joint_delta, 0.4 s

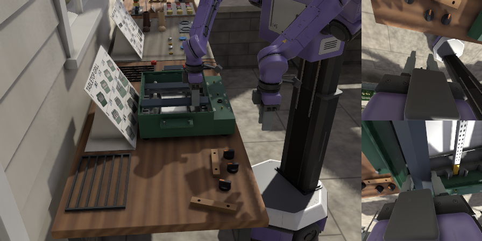R joints 116 -14 30 67 -8 -63 82, 552 18 139, -1 0 -100, -39 -92 0, 48. L joints 149 28 0 107 -22 -52 2, 478 351 196, 0 0 -100, -39 -92 0, 32. Torso joints 808. Base. Camera 1127 1092 814, -36 -76 -53, -90 44 -2

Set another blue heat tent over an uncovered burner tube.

R496498497501492511500490 L501500500500500499500500 B500500500
